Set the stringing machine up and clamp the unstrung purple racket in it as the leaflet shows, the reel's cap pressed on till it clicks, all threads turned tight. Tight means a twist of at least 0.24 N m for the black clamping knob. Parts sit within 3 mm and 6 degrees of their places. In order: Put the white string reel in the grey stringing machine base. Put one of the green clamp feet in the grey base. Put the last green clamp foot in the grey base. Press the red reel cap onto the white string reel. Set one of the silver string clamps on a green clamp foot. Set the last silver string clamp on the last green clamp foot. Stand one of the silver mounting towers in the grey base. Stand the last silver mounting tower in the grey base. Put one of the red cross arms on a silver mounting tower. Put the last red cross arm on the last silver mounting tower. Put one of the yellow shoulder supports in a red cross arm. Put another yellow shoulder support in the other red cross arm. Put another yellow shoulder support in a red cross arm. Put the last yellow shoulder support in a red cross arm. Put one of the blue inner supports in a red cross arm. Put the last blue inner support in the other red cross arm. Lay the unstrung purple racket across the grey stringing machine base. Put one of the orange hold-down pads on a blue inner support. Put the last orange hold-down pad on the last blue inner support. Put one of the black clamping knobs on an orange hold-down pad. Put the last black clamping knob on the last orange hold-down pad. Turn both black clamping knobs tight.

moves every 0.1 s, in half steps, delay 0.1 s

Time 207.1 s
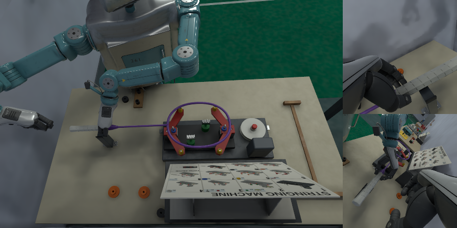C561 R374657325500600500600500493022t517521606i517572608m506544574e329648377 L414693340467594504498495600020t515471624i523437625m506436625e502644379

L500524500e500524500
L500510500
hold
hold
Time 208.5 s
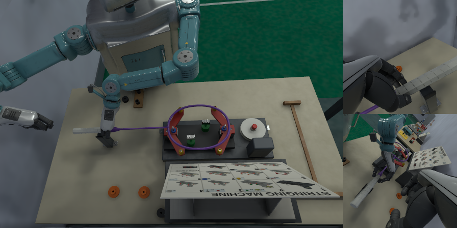C561 R374656325500600500600500493022t517521606i517572608m506544574e329648377 L414699340467594504499496600020t515471624i523437625m506436625e502648379

L501526502e504534503
L501526502e499532503
L500522500e499526503
L500514500
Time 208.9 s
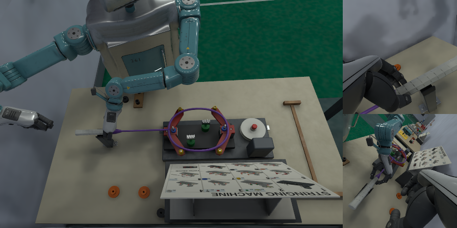C561 R374656325500600500600500493022t517521606i517572608m506544574e329648377 L414704340466594503499497600020t515471624i523437625m506436625e502656380

L500504500
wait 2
Lt502485496i499507498m500508497
Lt501500500i500501500m500501500
Lt500501500i500499500m500499500
Lt500501500i500498500m500498500
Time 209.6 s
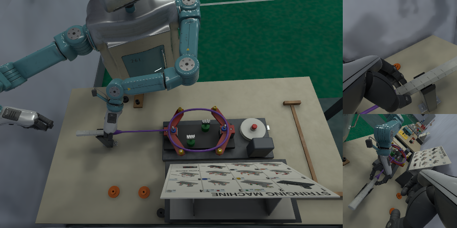C561 R374657325500600500600500493022t517521606i517572608m506544574e329648377 L414705340466594502499497600021t515472624i524437625m506436626e502657380

Lt500501500i500497500m500498500
Lt500502500i500497500m500497500
Lt500506500i500493500m500493500
Lt500505500m500494499
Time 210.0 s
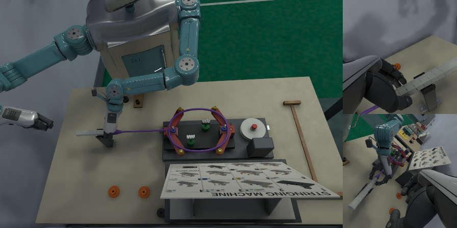C561 R374656325500600500600500493022t517521606i517572608m506544574e329648377 L414705340467594503499497600026t515475624i524434626m506433626e502657380

Lt500503500
hold
hold
hold
L503466501
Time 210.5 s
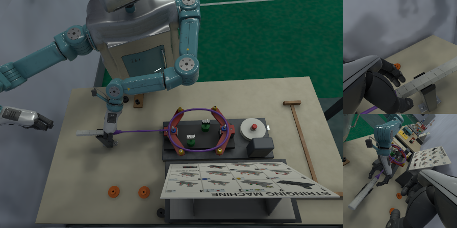C561 R374657325500600500600500493022t517521606i517572608m506544574e329648377 L414705340467594503499497600036t515479624i524428625m506427625e502657380

L511434503497502499500
L545434511495506496500
L579454522497510495500
L600470527498510492500e602476507
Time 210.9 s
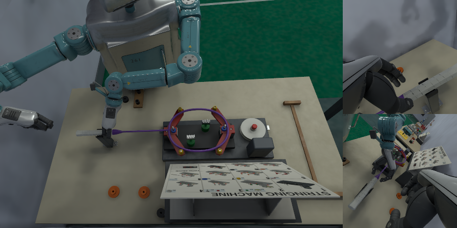C561 R374657325500600500600500493022t517521606i517572608m506544574e329648377 L418695341468595501501499600037t515479624i524428625m506427625e507653379

L606482530498510492500e605478515
L607486532498512492500e608482524
L609488531498512492500e605486533
L609488531498512492500e603486541
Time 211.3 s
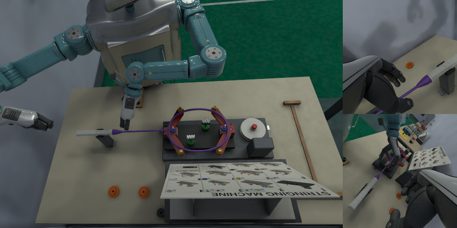C561 R374656325500600500600500493022t517521606i517572608m506544574e329648377 L440690347473596501508501600037t515479624i524428625m506427625e528648382

L609488531498512492500
L609486531500510491500
L609486531500510491500
L608488529498512492500e592484579
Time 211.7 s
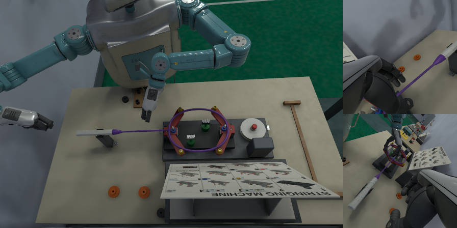C561 R374657325500600500600500493022t517521606i517572608m506544574e329648377 L463688354478598501516503599037t515479624i524428625m506427625e550646393

L608488529498512492500e586486587
L609488531500510491500e578490594
L606486530500510491500
L606486530500510491500
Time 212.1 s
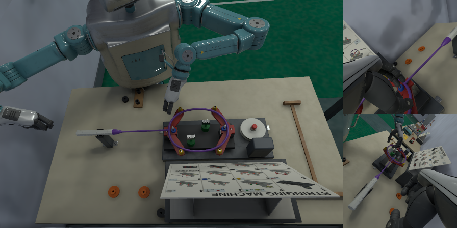C561 R374656325500600500600500493022t517521606i517572608m506544574e329647377 L486685360484599501524503597037t515479624i524428625m506427625e568644411

L606486530500510491500
L608488529500510491500
L606488530500512491500
L606486530500512491500
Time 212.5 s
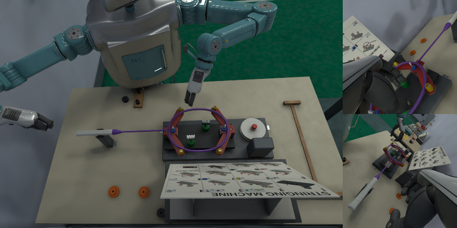C561 R374657325500600500600500493022t517521606i517572608m506544574e329648377 L509682367490599501532503595037t515479624i524428625m506427625e579644433

L606486530500510491500
L605488528500510491500
L601488528500510491500
L587488524500508491500
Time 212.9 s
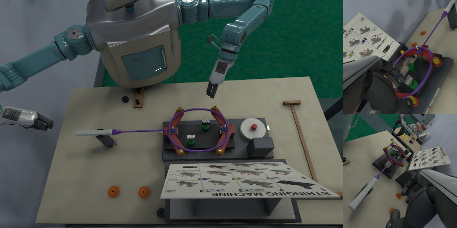C561 R374656325500600500600500493022t517521606i517572608m506544574e329648377 L531679373495600500539502592037t515479624i524428625m506427625e582645454

L571492520499506494500
L541496511500504496500
hold
hold
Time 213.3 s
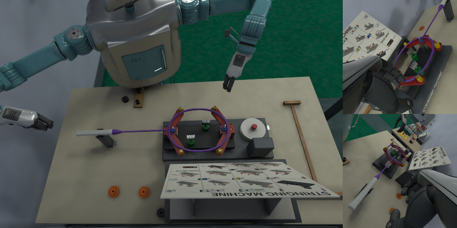C561 R374656325500600500600500493022t517521606i517572608m506544574e329648377 L546677377499600499544501590037t515479624i524428625m506427625e582645464

L499500498
hold
B501502504
B503507517
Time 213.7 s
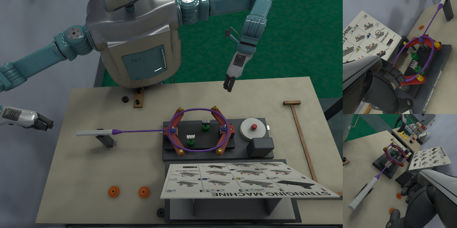C561 R374656325500600500600500493022t517521606i517572608m506544574e329648377 L546677377500600500544500590037t515479624i524428625m506427625e582645464

B506513535
B508518550
B509522559
B510523562
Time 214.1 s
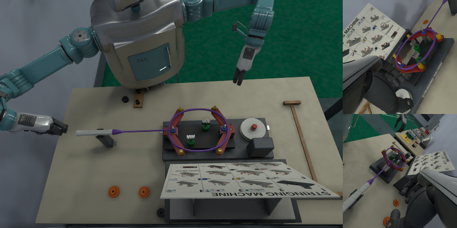C561 R392657318500600500600500502022t517521606i517572608m506544574e343648366 L559677387500600500535500594037t515479624i524428625m506427625e586645476

B510521558
B508518549
B505513535
B502506517
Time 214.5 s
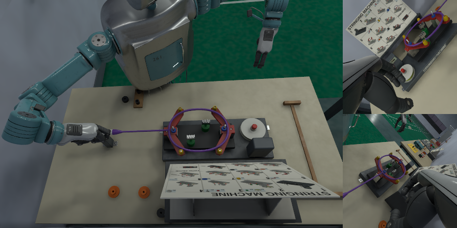C561 R428657310500600500598500520022t517521606i517572608m506544574e371648349 L580677407500600500518500598037t515479624i524428625m506427625e591645501

hold
hold
hold
hold
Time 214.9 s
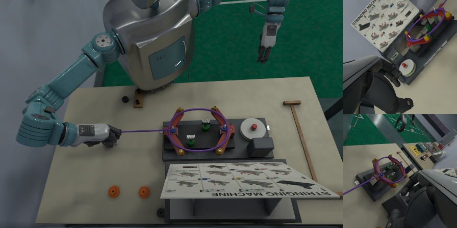C561 R434657310500600500597500523022t517521606i517572608m506544574e375648347 L582677411500600500515500599037t515479624i524428625m506427625e591645505

hold
hold
R507530484500504500500
R517562470500510500500
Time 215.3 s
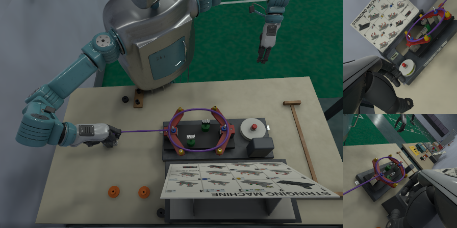C561 R434657310500600500597500523022t517521606i517572608m506544574e375648347 L582677411500600500515500599037t515479624i524428625m506427625e591645505

R520584459500514500500
R522592453500514500500
R524596452500514500500
R525596451497516499500
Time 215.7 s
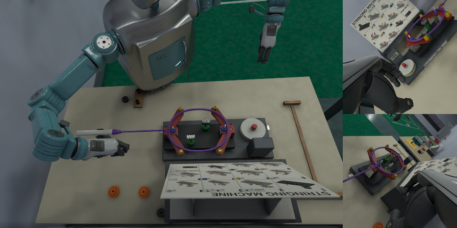C561 R438672302500600501599500515022t517521606i517572608m506544574e376651347 L583677411500600500515500599037t515479624i524428625m506427625e591645505

R525596451497516499500
R524596452500516500500
R524596452500516500500
R524598452497516499500e529530486
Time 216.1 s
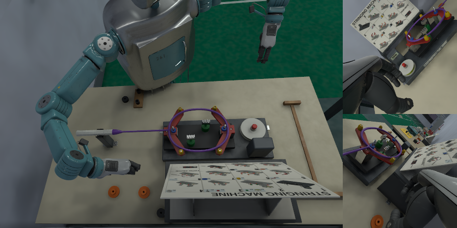C561 R443693292500600501600500503022t517521606i517572608m506544574e380658344 L583677411500600500515500599037t515479624i524428625m506427625e591645505

R522600458497516499500
R517602465498514501500
R513604474498514501500
R510600481497514499500
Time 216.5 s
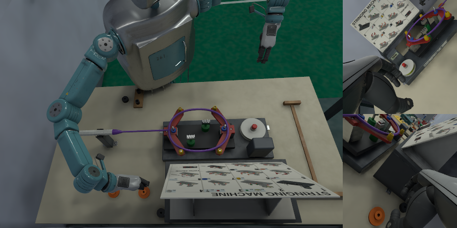C561 R448714283500600501600500492022t517521606i517572608m506544574e387665342 L583677411500600500515500599037t515479624i524428625m506427625e591645505

R505588488497514499500
R502572495500512500500
R502542499
R500514500
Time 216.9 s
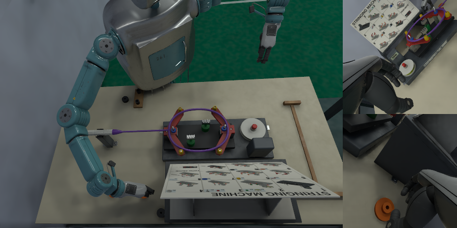C561 R449733280500600500599500483022t517521606i517572608m506544574e391673342 L583677411500600500515500599037t515479624i524428625m506427625e591645505

hold
hold
hold
R500520500t500501500i500499500
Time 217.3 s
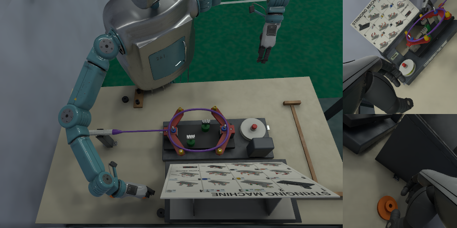C561 R449735280500600500598500482022t517521606i517572608m506544574e391674343 L583677411500600500515500599037t515479624i524428625m506427625e591645505

R500540500498500501500t500503499i500497499m500500499
R501544502t500501500i500499500m499500500
R500534500t500503499i500497499m500500499
R500518500t500501501i500499501m500500501
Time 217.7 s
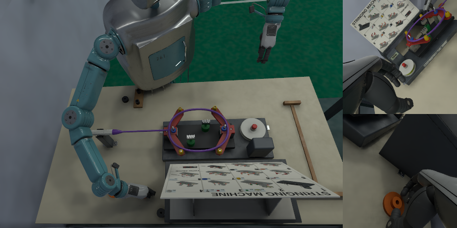C561 R449742281500600500598500482019t517523606i517571607m506544574e393676343 L583677411500600500515500599037t515479624i524428625m506427625e591645505

R500506500t500501500i500498500m501500500
Rt500503499i500496499m500500497
R500502500t500501500i500498500m500500501
Rt501506501i501493501m500500501
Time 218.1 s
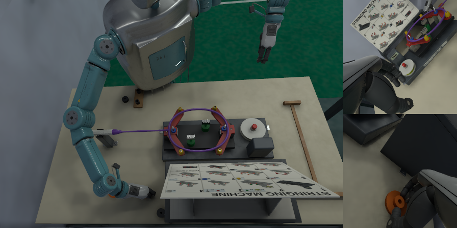C561 R449743281500600500598500482015t517525605i517567607m506544572e393677343 L583677411500600500515500599037t515479624i524428625m506427625e591645505

Rt501509501i500496501
Ri501496501
Rt500498500i500499500
Rt500499498i501496498m500500498
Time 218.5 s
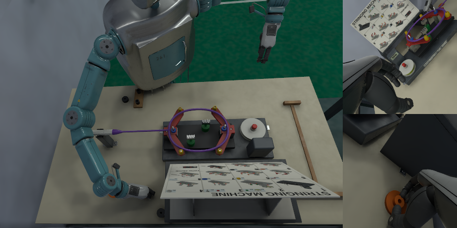C561 R449743281500600499598500482008t517530607i518564608m506543574e393677343 L583677411500600500515500599037t515479624i524428625m506427625e591645505

Rt500502497i501494497m500500497
Rt500505497i501494497m500500497
Rt501506498i501493498m500500497
Rt501506498m500500497
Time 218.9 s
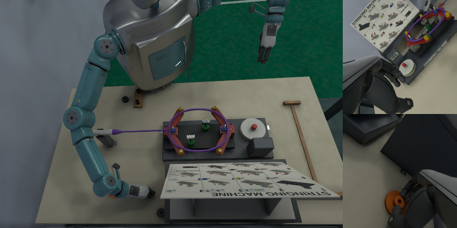C561 R449743281500600500598500482009t517529606i518563607m507544571e394677343 L583677411500600500515500599037t515479624i524428625m506427625e591645505

Rm500500497
Rt500506497m500500497
hold
Rm500500497
R500484500
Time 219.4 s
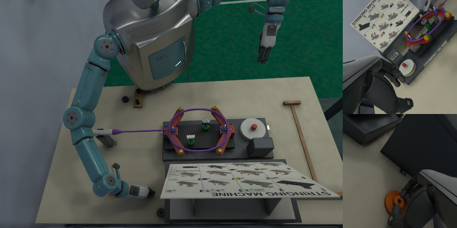C561 R449743281500600499598500482008t518530606i518563608m507544567e393677343 L583677411500600500515500599037t515479624i524428625m506427625e591645505

R500450500m500500497e482470496
R499414498
R500394500
R507390508t499505498i501492496m500501499
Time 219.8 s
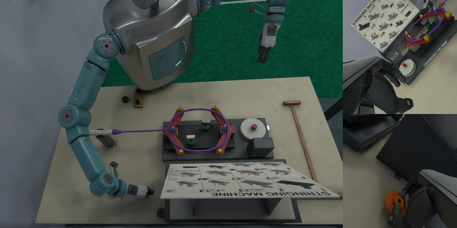C561 R449733280500600499598500482008t518530606i518563608m507544564e390672342 L583677411500600500515500599037t515479624i524428625m506427625e591645505

R514392517
R529402534
R543416552
R556436567
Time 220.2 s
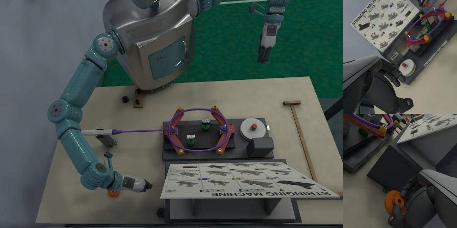C561 R452711284500600499598500482009t518530606i518563608m507545563e385664343 L583677411500600500515500599037t515479624i524428625m506427625e591645505

R564452577
R568466581
R572476583e508494493
R578482582
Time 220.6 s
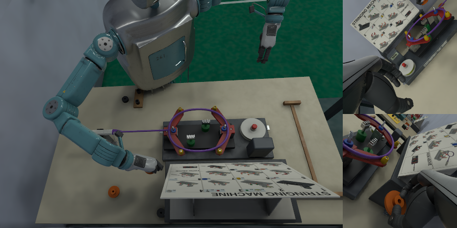C561 R465700300499600499598500482009t518530606i518563608m507545563e383661343 L583677411500600500515500599037t515479624i524428625m506427625e591645505

R581482579
R584482572
R589482565
R595482559
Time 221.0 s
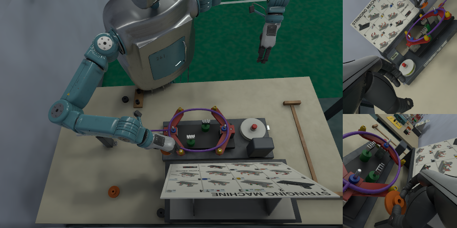C561 R481696316499600499598500482009t518530606i518563608m507545563e391663339 L583677411500600500515500599037t515479624i524428625m506427625e591645505

R598484553
R602482546e596502476
R604482538
R605482533
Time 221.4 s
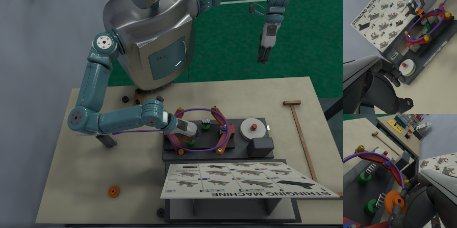C561 R502692328499600500598500482009t518530606i518563608m507545563e409665334 L583677411500600500515500599037t515479624i524428625m506427625e591645505

R606484530
R607484527
R605484528
R589498524
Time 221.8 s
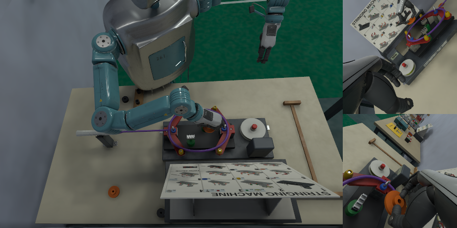C561 R525689334499600500598501482009t518530606i518563608m507545563e433664333 L583677411500600500515500599037t515479624i524428625m506427625e591645505

R564520517
R536530507
R515518503
hold
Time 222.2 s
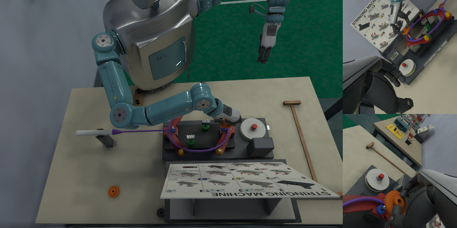C561 R539691338499600500598501482009t518530606i518563608m507545563e446664336 L583677411500600500515500599037t515479624i524428625m506427625e591645505

hold
hold
R497512499499500498500
R497524502496500497500
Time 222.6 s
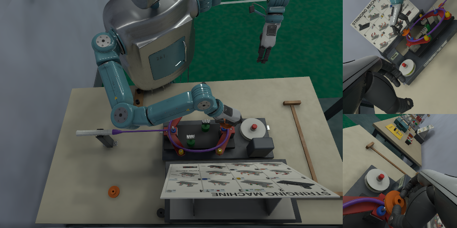C561 R539692338500600499598500482009t518530606i518563608m507545563e446664336 L583677411500600500515500599037t515479624i524428625m506427625e591645505

R498526501
R498520501
R499514498
R500510500
